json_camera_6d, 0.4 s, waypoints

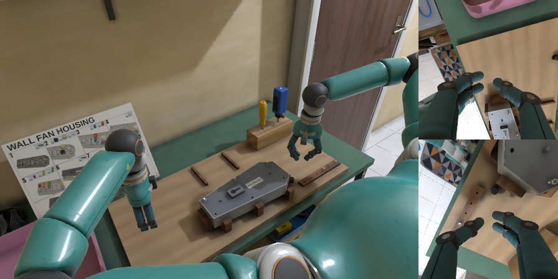R 321 56 932, 5 79 61, -92 -20 33, 14, tips 0 -16 145, 12 15 147, -12 15 147. L -154 199 688, 8 79 60, -25 -57 78, 16, tips 0 17 146, 12 -16 147, -12 -15 146. Base. Camera 736, -7 -79 -60
{"right": {"position": [0.321, 0.056, 0.932], "rotation": [-0.388, 0.580, -0.716, -0.920, -0.203, 0.334], "gripper": 0.014, "thumb": [0.000, -0.016, 0.145], "index": [0.012, 0.015, 0.147], "middle": [-0.012, 0.015, 0.147]}, "left": {"position": [-0.154, 0.199, 0.688], "rotation": [-0.965, 0.212, -0.158, -0.253, -0.571, 0.781], "gripper": 0.016, "thumb": [0.000, 0.017, 0.146], "index": [0.012, -0.016, 0.147], "middle": [-0.012, -0.015, 0.146]}, "base": [0.000, 0.000, 0.000]}

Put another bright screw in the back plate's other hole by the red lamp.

{"right": {"position": [0.407, 0.077, 0.956], "rotation": [-0.388, 0.581, -0.716, -0.921, -0.203, 0.334], "gripper": 0.014, "thumb": [0.000, -0.016, 0.146], "index": [0.012, 0.016, 0.147], "middle": [-0.012, 0.014, 0.147]}, "left": {"position": [-0.154, 0.199, 0.688], "rotation": [-0.965, 0.210, -0.158, -0.253, -0.570, 0.782], "gripper": 0.017, "thumb": [0.000, 0.017, 0.146], "index": [0.012, -0.016, 0.147], "middle": [-0.012, -0.016, 0.146]}, "base": [0.000, 0.000, 0.000]}
